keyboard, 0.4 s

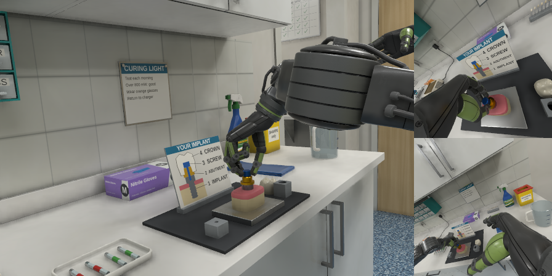R 460 -65 868, -75 45 -48, -53 2 85, 96, tips 15 -12 123, 21 106 124, 4 106 125, -13 107 122, -28 104 102. L 79 186 720, 1 100 -1, 94 -1 -33, 13, tips 16 -34 124, 24 -62 125, 6 -60 124, -10 -41 60, -21 -40 55. Camera 292, -1 14 99, 100 7 0

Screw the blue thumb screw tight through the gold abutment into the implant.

L> a1 e43 x13 thumb 0 -4 -1 index 0 2 -1 middle 0 3 -1 ring 0 -1 -3 little 0 -1 -3
